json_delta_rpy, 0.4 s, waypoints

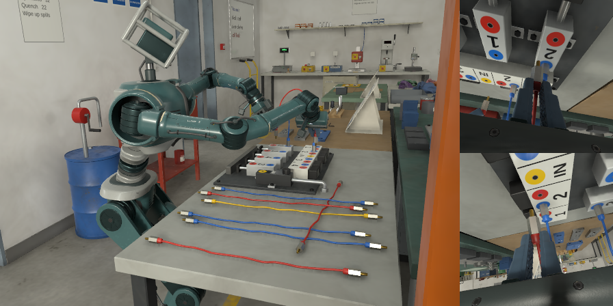R 629 111 142, 19 70 -69, -97 26 -1, 11. L 468 267 137, 55 -14 -83, 25 97 0, 10. Base. Camera 511 -1395 469, -14 96 -26, 99 13 -3

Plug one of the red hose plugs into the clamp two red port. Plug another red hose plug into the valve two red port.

{"right": {"position": {"x": 0.1, "y": -1.0, "z": 0.2}, "rotation": {"roll": 0.1, "pitch": 0.0, "yaw": 0.0}, "grip": 0.00}, "left": {"position": {"x": 0.0, "y": -1.0, "z": 0.5}, "rotation": {"roll": 0.1, "pitch": 0.0, "yaw": 0.0}, "grip": 0.00}, "base": {"forward": -5.0, "left": 9.5, "turn_left": 0.9}}
